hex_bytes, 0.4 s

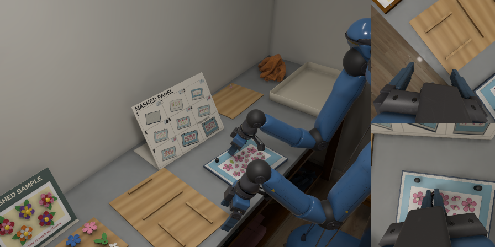R 156 1043 1226, -36 90 22, 51 -1 86, 8. L 93 984 826, -42 91 4, 8 0 100, 94. Base. Camera 1107, -3 59 81, 100 4 0

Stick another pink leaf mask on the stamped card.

7C37777F5800800800FEC800800800800800800000800800800
